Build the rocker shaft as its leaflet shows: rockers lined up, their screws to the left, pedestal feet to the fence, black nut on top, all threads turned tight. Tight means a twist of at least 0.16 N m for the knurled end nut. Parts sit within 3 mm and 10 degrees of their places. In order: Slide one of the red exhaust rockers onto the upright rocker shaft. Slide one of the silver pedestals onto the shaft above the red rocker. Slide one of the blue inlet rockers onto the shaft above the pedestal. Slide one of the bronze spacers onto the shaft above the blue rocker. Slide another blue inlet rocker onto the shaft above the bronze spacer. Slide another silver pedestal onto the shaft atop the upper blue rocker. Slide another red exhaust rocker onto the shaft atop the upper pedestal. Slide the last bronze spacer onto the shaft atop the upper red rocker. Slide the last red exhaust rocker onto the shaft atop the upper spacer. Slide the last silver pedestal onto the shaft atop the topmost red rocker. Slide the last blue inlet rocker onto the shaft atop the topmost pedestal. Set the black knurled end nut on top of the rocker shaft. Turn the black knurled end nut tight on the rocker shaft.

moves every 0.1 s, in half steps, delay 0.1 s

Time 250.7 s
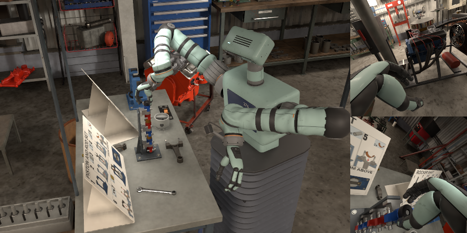C531 R460692598500600500414499550034t509514605i520561605m505561605e488633659 L528681453458588478454500589038t513486605i520435605m505436606e604631457

R552496558t502502500
R523496569m499493499
R482496549500500498500
R458498498500498500500m500498500
R454500446
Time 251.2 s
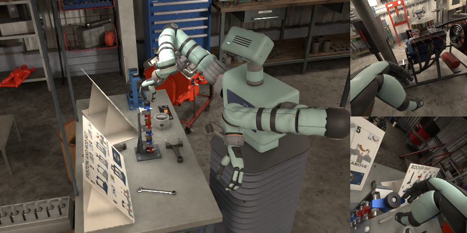C531 R463692607499600500413500549031t513518605i520561605m505561605e492636668 L529680454457588478454500589038t513486605i520435605m505436606e604631457

R485500435
R524496449500498500500t511505501
R546496500500498500500t508506500
R550496558t502502500
R524496551
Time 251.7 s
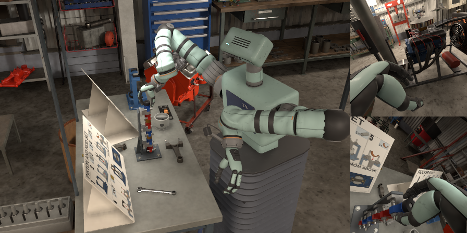C531 R464692599499600501412499548035t513518605i521563606m507569607e488632659 L527681452458588479454499589038t513486605i520435605m505436606e604631457

R488496512500500500500m499493498
R478496489i498494499m499499499
hold
R496500494i500499500m500501500
Ri500500501
